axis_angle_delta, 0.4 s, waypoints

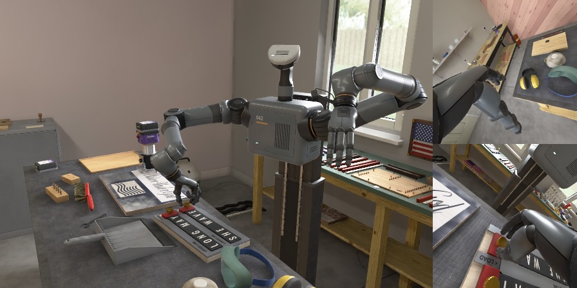R 460 -167 60, 0 0 -100, -96 29 0, 31, tips 17 24 123, 26 71 124, 6 72 124, -13 40 65. L 427 413 374, 0 0 -100, -90 -43 -1, 96, tips 17 13 122, 29 -106 123, 6 -107 125, -18 -107 121. Base. Camera 1368 845 674, -70 -66 -27, -69 73 1

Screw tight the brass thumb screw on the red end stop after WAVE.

right position: 0.0 0.0 -0.5; rotation: 0.06 0.10 -0.99 0.5; gripper: 3.4; thumb: 0.0 -0.1 0.0; index: 0.0 -0.1 0.0; middle: 0.0 -0.2 0.0; ring: 0.0 0.0 0.2
left position: 0.0 0.0 0.0
